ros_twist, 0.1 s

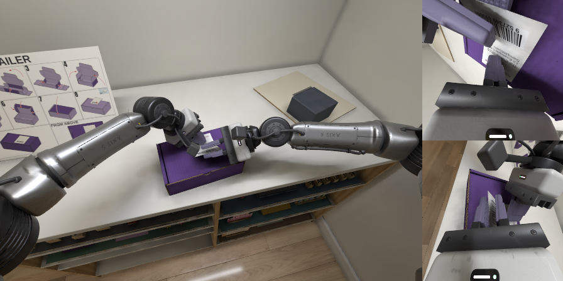R 500 -152 115, 32 89 -31, 81 -9 57, 14. L 575 -160 84, -6 -62 -78, 8 78 -62, 0. Base. Head -25 51. Camera 229 -33 525, 57 -27 -78, -43 -90 0

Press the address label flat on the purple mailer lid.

right_twist: {linear: {x: 0.000, y: 0.000, z: 0.000}, angular: {x: 0.00, y: 0.00, z: 0.00}}
right_gripper: {position: 0.017}
left_twist: {linear: {x: 0.000, y: 0.000, z: 0.000}, angular: {x: 0.00, y: 0.00, z: 0.00}}
left_gripper: {position: 0.000}
cmd_vel: {linear: {x: 0.000, y: 0.000}, angular: {z: 0.00}}
head: {pan: 0.00, tilt: 0.00}
